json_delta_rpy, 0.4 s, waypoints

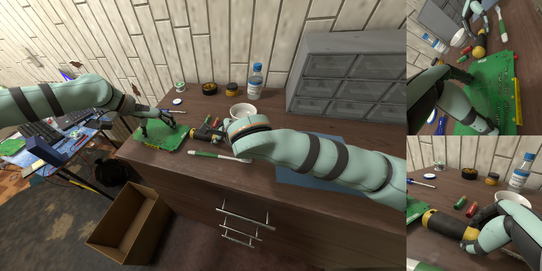R 560 144 17, 2 57 -82, 100 -3 0, 24, tips 13 20 104, 18 56 106, 4 57 105. L 539 337 25, 2 -2 -100, -59 81 -3, 81, tips 13 11 103, 18 -89 104, 3 -90 105. Camera 270 34 367, 60 32 -73, 33 -93 -13

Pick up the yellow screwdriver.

{"right": {"position": {"x": 0.1, "y": 0.5, "z": -0.7}, "grip": 0.24, "thumb": {"thumb_x": 0.4, "thumb_y": 3.8, "thumb_z": -0.4}, "index": {"index_x": 0.1, "index_y": -4.4, "index_z": -0.8}, "middle": {"middle_x": -0.5, "middle_y": -3.0, "middle_z": 0.1}}, "left": {"position": {"x": -0.1, "y": 0.5, "z": -4.0}, "rotation": {"roll": 0.2, "pitch": 0.7, "yaw": 0.0}, "thumb": {"thumb_x": 1.1, "thumb_y": -2.5, "thumb_z": 0.0}, "middle": {"middle_x": 0.1, "middle_y": 0.3, "middle_z": 0.0}}}
